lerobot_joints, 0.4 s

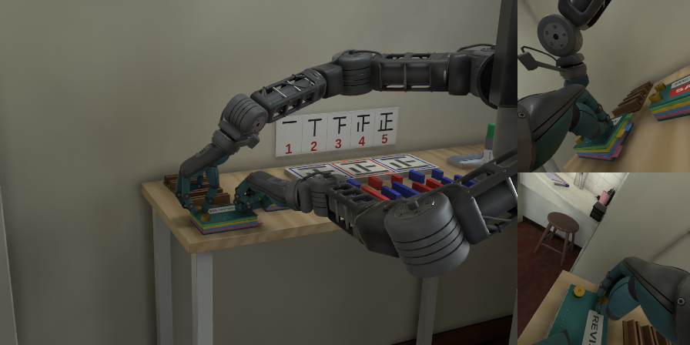R joints 86 32 -97 78 63 -51 45, 691 -121 41, 1 1 -100, 97 23 1, 11, tips 14 34 124, 23 57 124, 6 62 125, -10 40 62. L joints 62 19 -91 94 -20 -46 90, 594 -130 37, 58 -35 -74, -63 38 -67, 0, tips 15 -49 122, 25 -50 126, 7 -51 126, -10 -41 62. Torso joints 205. Base. Camera 578 1203 541, -1 -95 -30, -100 1 2
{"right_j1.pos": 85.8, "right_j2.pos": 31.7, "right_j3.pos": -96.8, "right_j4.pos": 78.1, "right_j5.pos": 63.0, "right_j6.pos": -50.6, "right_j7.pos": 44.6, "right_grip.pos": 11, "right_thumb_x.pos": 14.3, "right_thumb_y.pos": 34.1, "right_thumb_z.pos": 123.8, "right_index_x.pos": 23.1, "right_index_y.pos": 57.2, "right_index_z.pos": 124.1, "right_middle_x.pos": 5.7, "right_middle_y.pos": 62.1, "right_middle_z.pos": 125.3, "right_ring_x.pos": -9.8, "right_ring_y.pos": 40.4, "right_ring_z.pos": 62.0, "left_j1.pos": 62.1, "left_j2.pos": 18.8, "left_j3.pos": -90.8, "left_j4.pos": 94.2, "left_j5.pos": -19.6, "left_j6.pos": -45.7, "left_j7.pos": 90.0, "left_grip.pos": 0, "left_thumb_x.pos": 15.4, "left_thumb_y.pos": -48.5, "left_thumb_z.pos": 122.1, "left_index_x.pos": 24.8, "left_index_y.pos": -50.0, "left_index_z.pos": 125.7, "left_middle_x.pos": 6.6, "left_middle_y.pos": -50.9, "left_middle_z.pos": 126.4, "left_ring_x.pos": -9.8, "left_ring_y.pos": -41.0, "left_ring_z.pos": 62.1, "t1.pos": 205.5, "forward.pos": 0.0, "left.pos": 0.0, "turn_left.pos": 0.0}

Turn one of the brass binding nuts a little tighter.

{"right_j1.pos": 84.6, "right_j2.pos": 22.3, "right_j3.pos": -95.4, "right_j4.pos": 73.9, "right_j5.pos": 49.9, "right_j6.pos": -76.2, "right_j7.pos": 86.8, "right_grip.pos": 0, "right_thumb_x.pos": 18.7, "right_thumb_y.pos": 51.4, "right_thumb_z.pos": 117.4, "right_index_x.pos": 22.0, "right_index_y.pos": 51.6, "right_index_z.pos": 122.9, "right_middle_x.pos": 5.7, "right_middle_y.pos": 50.1, "right_middle_z.pos": 120.3, "right_ring_x.pos": -9.8, "right_ring_y.pos": 41.4, "right_ring_z.pos": 56.9, "left_j1.pos": 62.0, "left_j2.pos": 18.8, "left_j3.pos": -91.0, "left_j4.pos": 94.2, "left_j5.pos": -19.1, "left_j6.pos": -45.9, "left_j7.pos": 89.9, "left_grip.pos": 0, "left_thumb_x.pos": 15.5, "left_thumb_y.pos": -48.9, "left_thumb_z.pos": 122.1, "left_index_x.pos": 22.1, "left_index_y.pos": -43.1, "left_index_z.pos": 123.4, "left_middle_x.pos": 6.3, "left_middle_y.pos": -44.9, "left_middle_z.pos": 123.9, "left_ring_x.pos": -9.8, "left_ring_y.pos": -41.0, "left_ring_z.pos": 62.2, "t1.pos": 203.7, "forward.pos": 0.1, "left.pos": -0.2, "turn_left.pos": 0.0}
